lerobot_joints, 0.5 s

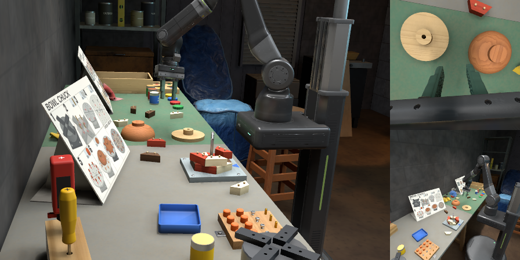R joints 18 34 97 21 52 46, 460 -125 153, 7 28 -96, 97 21 13, 37. Torso joints 475. Base. Camera 726 1582 527, -21 -94 -28, -98 20 5
{"j1.pos": 17.7, "j2.pos": 34.0, "j3.pos": 97.0, "j4.pos": 21.1, "j5.pos": 51.9, "j6.pos": 45.7, "grip.pos": 34, "t1.pos": 474.7, "forward.pos": 0.0, "left.pos": 0.0, "turn_left.pos": 0.0}

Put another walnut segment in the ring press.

{"j1.pos": 17.7, "j2.pos": 34.0, "j3.pos": 97.1, "j4.pos": 21.1, "j5.pos": 51.9, "j6.pos": 45.6, "grip.pos": 34, "t1.pos": 474.6, "forward.pos": 29.3, "left.pos": -147.7, "turn_left.pos": -0.2}
